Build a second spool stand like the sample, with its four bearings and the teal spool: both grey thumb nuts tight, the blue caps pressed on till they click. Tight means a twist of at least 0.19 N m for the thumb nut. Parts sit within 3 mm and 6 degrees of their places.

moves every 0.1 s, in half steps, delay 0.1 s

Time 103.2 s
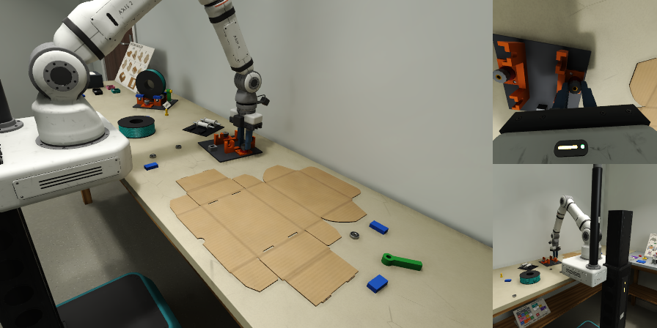C527 R504606498500600500567500425023e461469472

R500498500499612498500
R500498500500612500500
R500498500500612500500
R500498500499612498500
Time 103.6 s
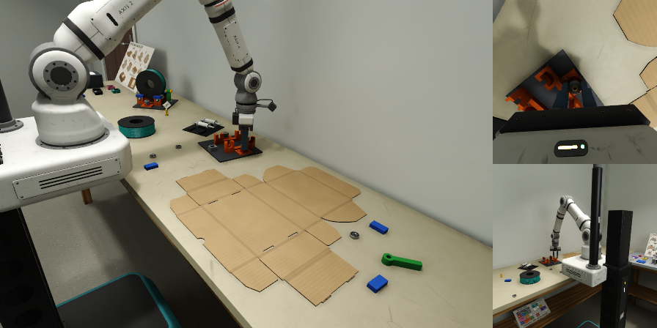C527 R504606498500600500493500400023e461469472

R500498500500610500500
R500498500500610500500
R500498500500612500500
R500498500499612498500
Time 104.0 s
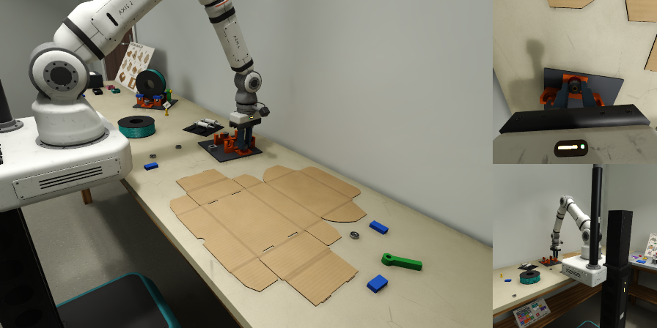C527 R504606498500600500425500434023e461469472

R500498500500612500500
R500498500500612500500
R500498500500612500500
R500498500500612500500
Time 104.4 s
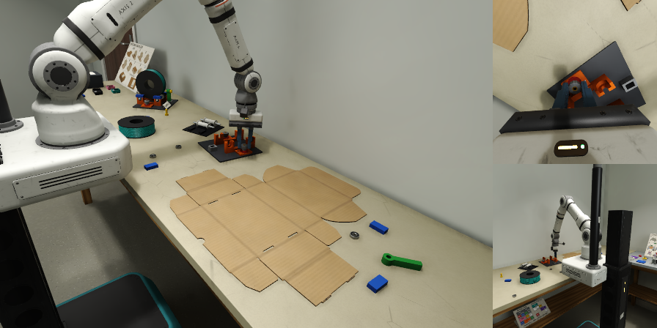C527 R504606498500600500400500508023e461469472

R500498500500604500500
R500498500500566500500
R500498500500526500500
hold
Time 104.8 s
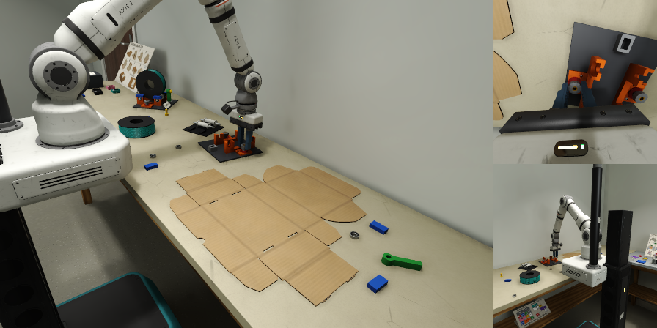C527 R504606498500600500427500569023e461469472

hold
R500498500500500500510
hold
hold
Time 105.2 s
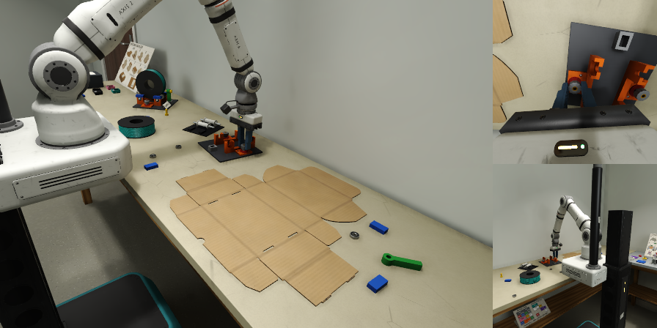C527 R504606498500600500429500570024e461469472

hold
R500500500500494500500
R500500500500458500500
R500500500500418500500
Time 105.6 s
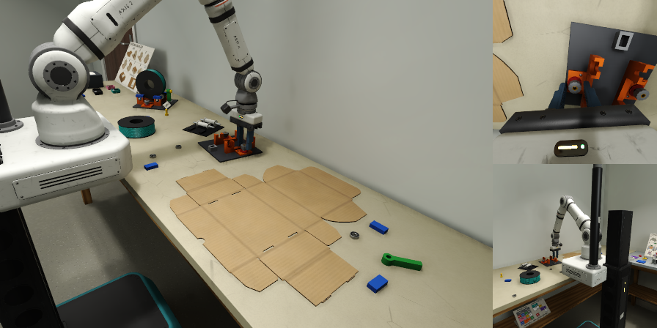C527 R504606498500600500428500569033e461469472

R500500500500396500500
R500498500500392500500
R499498498500390500500
R499500498500390500500
